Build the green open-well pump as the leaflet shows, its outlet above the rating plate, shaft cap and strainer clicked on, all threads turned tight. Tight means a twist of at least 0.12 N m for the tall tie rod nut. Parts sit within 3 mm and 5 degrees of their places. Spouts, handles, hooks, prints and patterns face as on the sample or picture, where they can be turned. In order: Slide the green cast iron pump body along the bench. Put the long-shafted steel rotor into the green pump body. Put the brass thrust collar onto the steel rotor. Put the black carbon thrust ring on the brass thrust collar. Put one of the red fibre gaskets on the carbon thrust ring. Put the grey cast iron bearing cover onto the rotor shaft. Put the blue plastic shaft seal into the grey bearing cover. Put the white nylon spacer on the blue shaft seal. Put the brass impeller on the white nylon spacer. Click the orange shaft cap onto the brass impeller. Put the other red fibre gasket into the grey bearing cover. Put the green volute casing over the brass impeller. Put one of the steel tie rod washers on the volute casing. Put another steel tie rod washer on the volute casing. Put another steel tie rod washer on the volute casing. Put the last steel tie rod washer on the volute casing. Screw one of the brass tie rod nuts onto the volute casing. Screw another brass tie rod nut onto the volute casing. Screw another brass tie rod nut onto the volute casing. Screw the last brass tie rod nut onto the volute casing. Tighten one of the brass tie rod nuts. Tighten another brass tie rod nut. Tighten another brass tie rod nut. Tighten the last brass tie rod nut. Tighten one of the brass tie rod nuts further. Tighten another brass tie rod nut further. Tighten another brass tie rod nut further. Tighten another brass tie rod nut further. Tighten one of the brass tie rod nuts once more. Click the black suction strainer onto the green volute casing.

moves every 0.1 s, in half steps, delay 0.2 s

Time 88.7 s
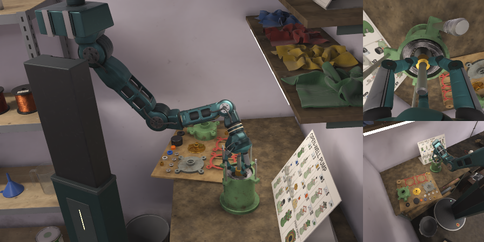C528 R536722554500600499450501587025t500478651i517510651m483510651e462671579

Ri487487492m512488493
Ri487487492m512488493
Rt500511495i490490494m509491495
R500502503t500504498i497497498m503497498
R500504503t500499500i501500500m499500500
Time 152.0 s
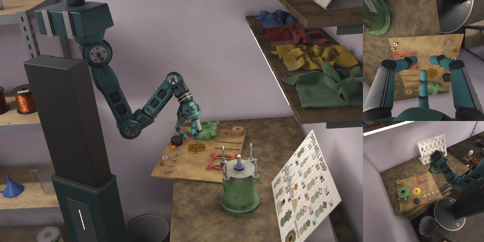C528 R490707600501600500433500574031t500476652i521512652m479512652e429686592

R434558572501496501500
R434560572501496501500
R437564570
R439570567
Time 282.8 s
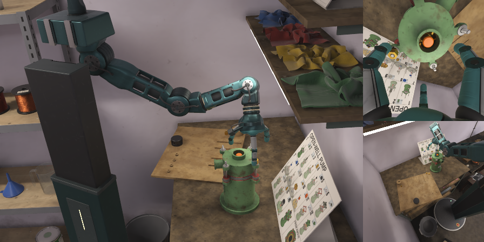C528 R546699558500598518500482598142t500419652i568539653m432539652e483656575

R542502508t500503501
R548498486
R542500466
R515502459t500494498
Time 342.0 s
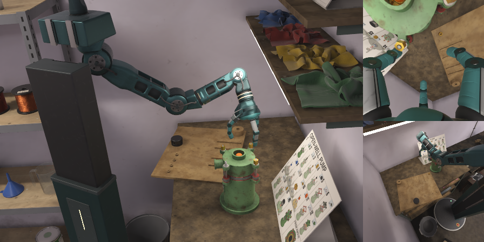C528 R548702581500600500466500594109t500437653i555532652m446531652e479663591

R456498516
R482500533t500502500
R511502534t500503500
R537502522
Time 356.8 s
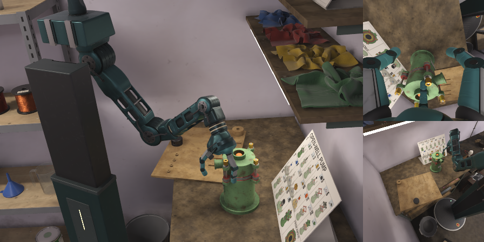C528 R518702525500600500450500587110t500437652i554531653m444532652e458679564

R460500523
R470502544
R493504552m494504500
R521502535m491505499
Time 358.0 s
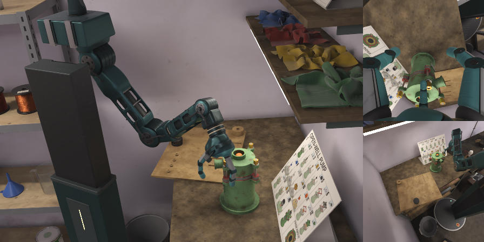C528 R515702522501600500450501587109t500437652i554531653m446531653e457679563

R495504548m493504499
R523504534m490506499
R542502508m489506499
R541500479m493504499
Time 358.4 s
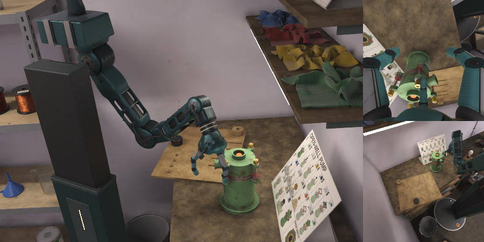C528 R511702529501600500450500587107t500437652i554531653m449529653e453682566

R525500460
R500500460m502499500
R474498475m504498501
R460500503
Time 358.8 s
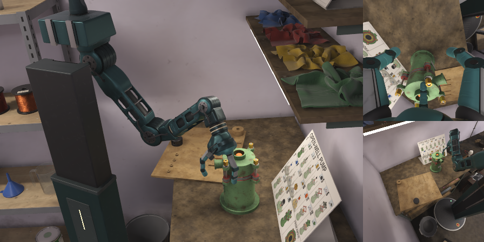C528 R518703523500600500450500587113t500437652i554531653m441534652e458679563

R460500526m503498501
R475504545
R496504550
R523504534m491505499
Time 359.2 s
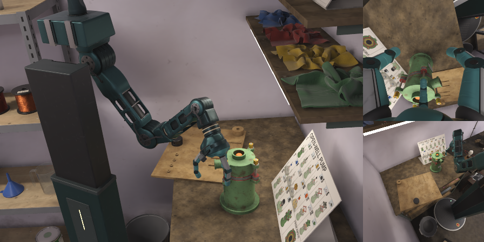C528 R512702524501600500451501587105t500437652i554531653m452528653e454681564

R542502508m490506499
R542502477m493504499
R530502459m496502499
R500500460m500500499
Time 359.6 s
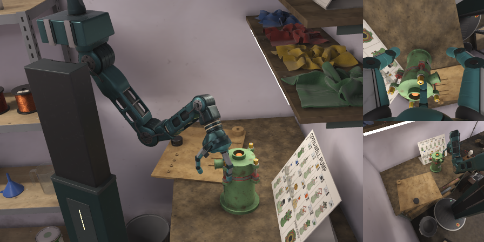C528 R517702528500600500450501586112t500436652i554531653m443533652e457680565

R476498476m503498500
R460498503
R460498526
R473502544
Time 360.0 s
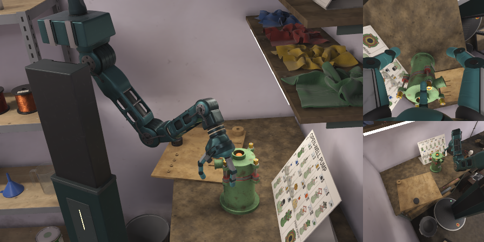C528 R516703522501600500450500587111t500437652i554531653m443533652e457679563

R495504548
R521504532m491505500
R540502511m490505500
R535500498m493504500
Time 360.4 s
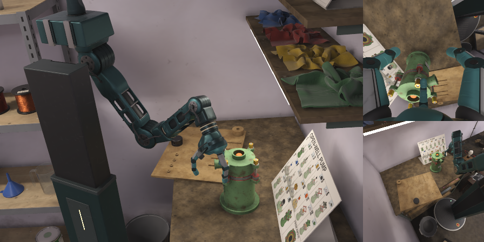C528 R511702529501600500450500587106t500437652i554531653m449529653e453682566

Rm496502499
Rm501499500
Rm503498500
hold
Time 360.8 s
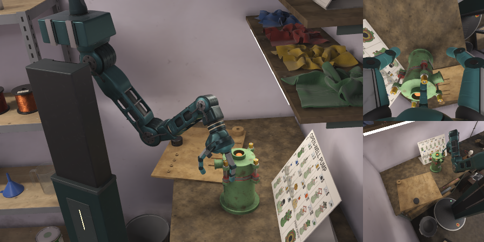C528 R517703529500600500450500586112t500437652i554531653m442534652e456680566

hold
Rm502499500
R500502500
hold
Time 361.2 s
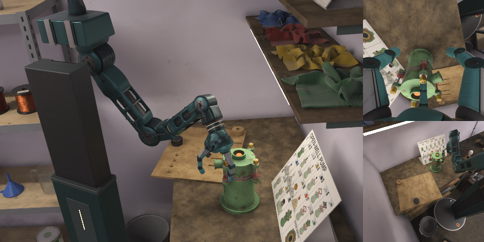C528 R516702529500600500450501587111t500437652i554531653m444532652e456681566

hold
hold
R507498482
R514500463
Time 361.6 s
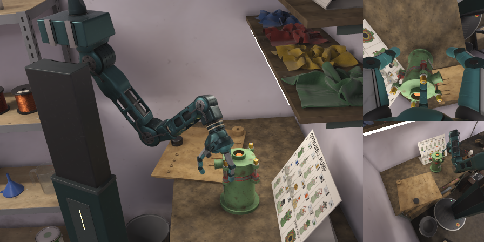C528 R516703529500600500450500587110t500437652i554531653m444532652e456681566

R501500459m502499500
R479500473m504497501
R463500500
R459500524m503498501
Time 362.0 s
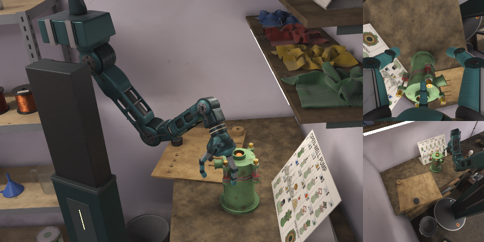C528 R517703523500600500450500587111t500437652i554531653m444532652e457679563

R470502544
R493502550m495503499
R521502532m493504499
R542502505m493504499
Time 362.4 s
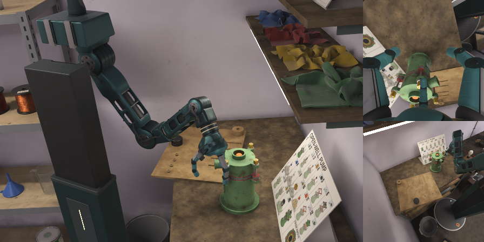C528 R511702528501600500450500587105t500437652i554531653m451528653e453683566

R541502476m497502500
R527500459
R497498460
R476498476m502499500
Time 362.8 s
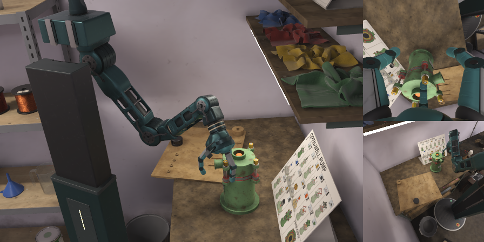C528 R518703527500600500450500586111t500437652i554531653m443533652e457680566

R463500503
R460500526
R472502543
R495502548
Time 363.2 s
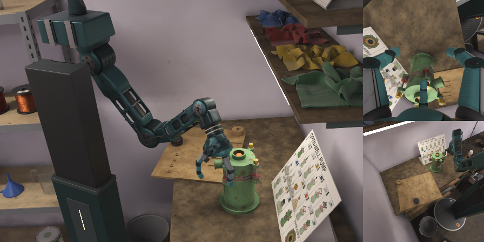C528 R514702523501600499451501587107t500437652i554531653m449529653e456680563

R521502532m492505499
R541502507m491505499
R541502479
R525502460
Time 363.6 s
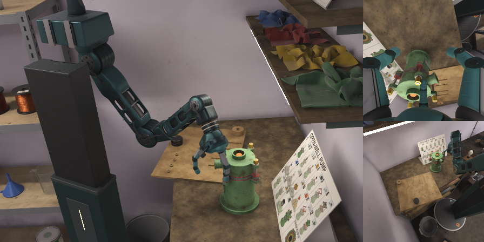C528 R515702530500600500450501586111t500436652i554531653m443533652e455681566

R498500462m501499500
R476498476m503498501
R463498503
R460500526
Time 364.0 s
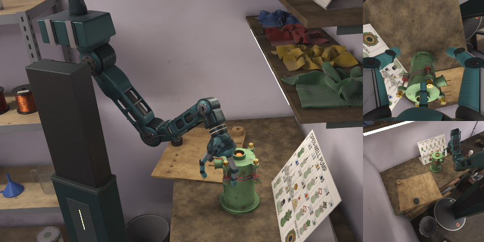C528 R517703523500600500450500587112t500437652i554531653m442533652e457679563

R470502544m500500499
R492502548m495503499
R520502534m491505499
R540502508m491505499
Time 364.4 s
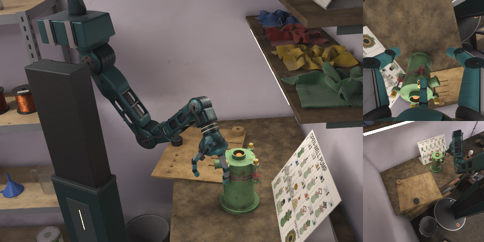C528 R511702526501600500451500587104t500437652i554531653m452527653e453682565

R541502479m494504499
R527502459
R500500460m501500501
R474498475m503498501
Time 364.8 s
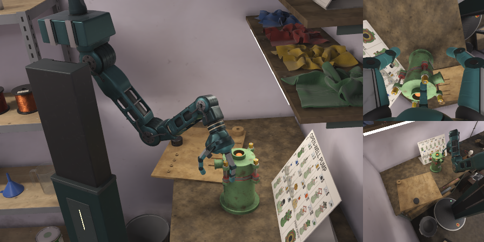C528 R518703527500600500450500586112t500437652i554531653m442533652e457680566

R460498503
R459500527
R475504545m499501500
R497504548m495503500
